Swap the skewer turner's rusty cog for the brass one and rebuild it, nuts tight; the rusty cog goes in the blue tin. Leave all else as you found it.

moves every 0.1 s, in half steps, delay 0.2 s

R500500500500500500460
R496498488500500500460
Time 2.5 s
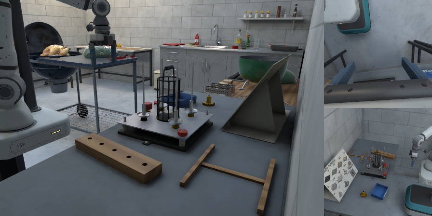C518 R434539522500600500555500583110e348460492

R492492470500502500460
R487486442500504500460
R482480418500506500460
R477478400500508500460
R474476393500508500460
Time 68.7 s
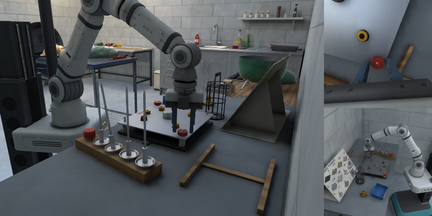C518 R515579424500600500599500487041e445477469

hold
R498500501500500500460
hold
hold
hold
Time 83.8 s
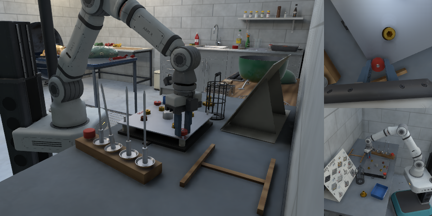C518 R515579424500600500554500584029e445477469

R500500500500376500500
R500500500500376500500
R500500500501374502500
R500500500500374500500
R500500500500374500500
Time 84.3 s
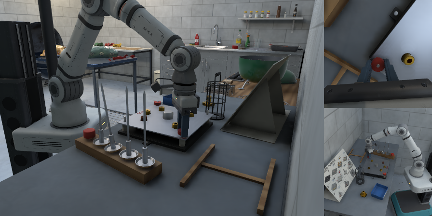C518 R515579424500600500458500591029e445477469

R500500500500376500500
R500500500500376500500
R500500500500374500500
R500500500500376500500
R500500500500392500500
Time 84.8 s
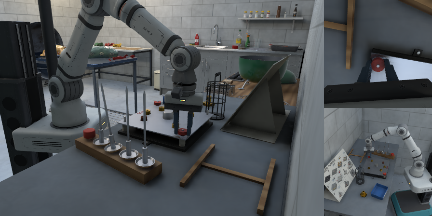C518 R515579424500600500400500491029e445477469

R500500500500414500500
R500500500500450500500
R500500500500480500510
hold
hold
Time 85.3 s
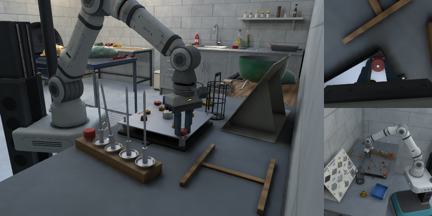C518 R515579424500600500418500443029e445477469

hold
hold
hold
R500500500500534500500
R500500500500568500500
R500498500500598500500
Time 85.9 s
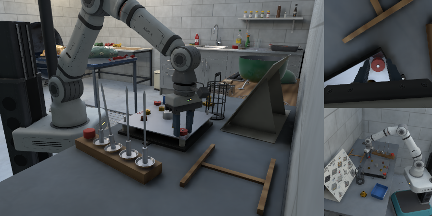C518 R515579424500600500410500456039e445477469

R500498500500614500500
R500500500500622500500
R500500500500624500500
R500500500500624500500
R500498500500626500500
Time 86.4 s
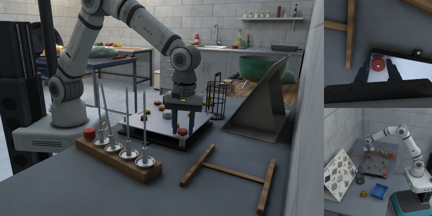C518 R515579424500600500416500555039e445477469

R500500500501626502500
R500500500501624502500
R500500500500624500500
R498498501500624500500
R498500501500626500500
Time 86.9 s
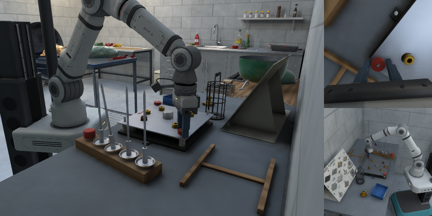C518 R515579424500600500512500599039e445478469

R500500500500626500500
R500500500500624500500
R500498500500624500500
R500500500500626500500
R500500500500626500500
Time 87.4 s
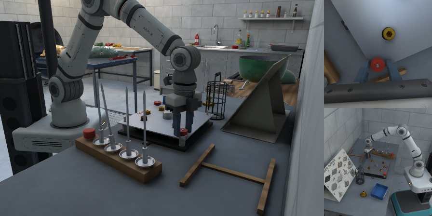C518 R515579424500600500595500532039e445477469

R500500500500624500500
R500500500500624500500
R500500500500624500500
R500500500500624500500
R500500500500626500500
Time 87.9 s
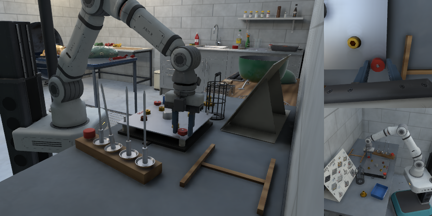C518 R515579424500600500571500429039e445477469

R500500500500622500500
R500498500500608500500
R500498500500586500500
R500500500500550500500
R498500501500520500461
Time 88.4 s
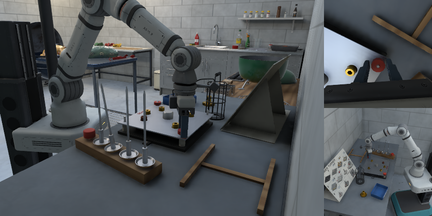C518 R515579424500600500486500401039e445478469

hold
hold
hold
hold
hold
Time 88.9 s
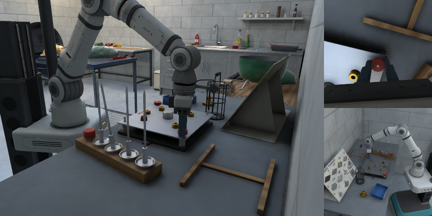C518 R515579424500600500482500402029e445477469

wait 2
R500500500500466500500
R500500500500432500500
R501500502500402500500
R501500502500386500500
R501500502500378500500
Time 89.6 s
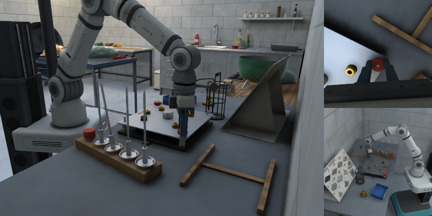C518 R515579424500600500533500406029e445477469

R501500502500376500500
R501500502500374500500
R501500502500374500500
R501500502500376500500
R501500502500376500500
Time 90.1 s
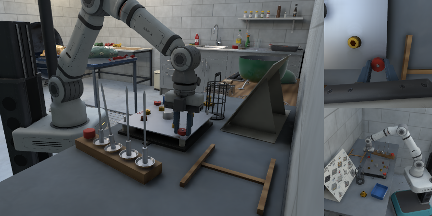C518 R515579424500600500597500477029e445477469

R501500502500374500500
R501500502500374500500
R501500502500374500500
R500500500500376500500
R500500500501376502500
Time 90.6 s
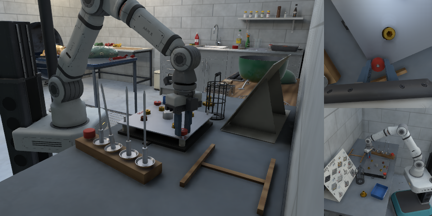C518 R515579424500600500554500584029e445477469

R500500500501376502500
R500500500500374500500
R500500500500374500500
R500500500500374500500
R500500500500376500500
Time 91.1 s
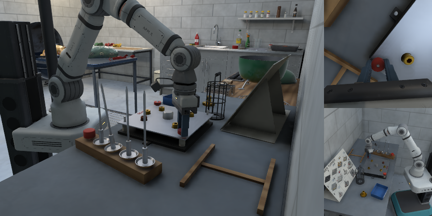C518 R515579424500600500458500591029e445477469

R500500500500376500500
R500500500500374500500
R500500500500374500500
R500500500500378500500
R500500500500392500500
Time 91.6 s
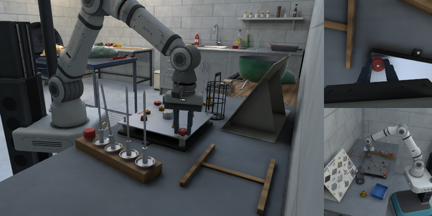C518 R515579424500600500400500491029e445477469

R500500500500414500500
R500500500500450500500
R500500500500480500510
hold
hold
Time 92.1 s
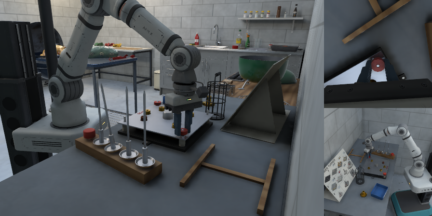C518 R515579424500600500418500443031e445477469

hold
hold
hold
R500498500500532500500
R500498500500568500500
R500500500500598500500
